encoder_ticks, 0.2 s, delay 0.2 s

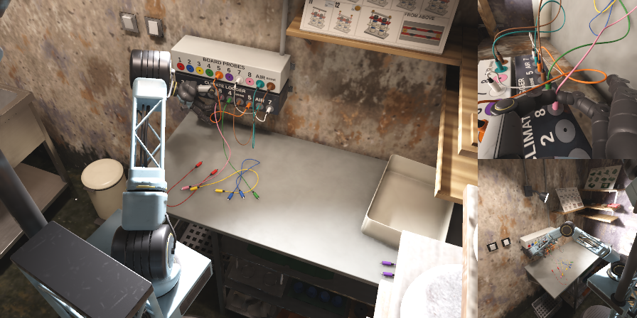R joints -31 55 13 79 -77 87 -36, 809 283 239, 48 -79 -38, -7 39 -92, 0, tips 0 -14 158, 30 98 175, 0 8 159, -30 95 176. Torso joints 595. Base. Camera -249 -486 1239, 59 37 -72, 52 -85 -2
1691,2678,2193,2946,1176,3035,1633,0,0,-14,158,30,98,175,0,8,159,-30,95,176,595,0,0,2048

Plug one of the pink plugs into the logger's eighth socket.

1692,2692,2190,2916,1170,3031,1616,0,0,4,145,30,96,176,0,-20,139,-30,95,175,596,0,0,2048
